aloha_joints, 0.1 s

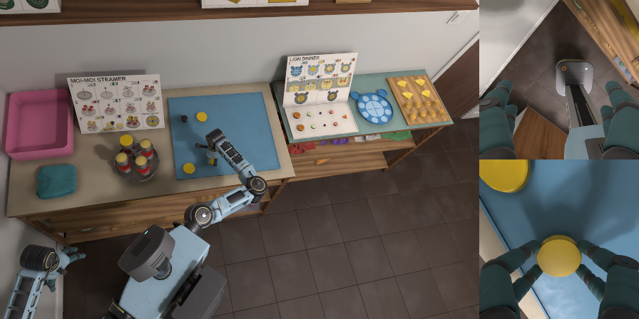R joints 111 123 -114 104 77 -87 47, 239 -595 47, -1 -1 -100, 45 -89 0, 44, tips 19 -30 131, 19 30 131, -19 30 131, -19 -30 131. L joints 144 53 -104 119 -48 101 -25, 328 178 348, 0 0 -100, 0 -100 0, 112, tips 19 66 131, 19 -66 131, -19 -66 131, -19 66 131. Torso joints 657. Base. Camera -115 73 1607, 14 -43 -89, -82 -55 14
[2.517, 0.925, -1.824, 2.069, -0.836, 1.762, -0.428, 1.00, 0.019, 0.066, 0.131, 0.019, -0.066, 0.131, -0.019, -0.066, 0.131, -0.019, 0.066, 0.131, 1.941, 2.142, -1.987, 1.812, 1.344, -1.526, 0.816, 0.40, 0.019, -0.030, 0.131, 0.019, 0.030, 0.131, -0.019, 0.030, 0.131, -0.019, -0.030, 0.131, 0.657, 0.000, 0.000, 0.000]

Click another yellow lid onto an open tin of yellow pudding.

[2.516, 0.927, -1.825, 2.070, -0.837, 1.761, -0.428, 1.00, 0.019, 0.066, 0.131, 0.019, -0.066, 0.131, -0.019, -0.066, 0.131, -0.019, 0.066, 0.131, 1.981, 1.973, -2.088, 1.880, 1.377, -1.492, 0.898, 0.25, 0.019, -0.022, 0.129, 0.019, 0.019, 0.129, -0.019, 0.020, 0.129, -0.019, -0.020, 0.129, 0.657, 0.000, 0.000, 0.000]
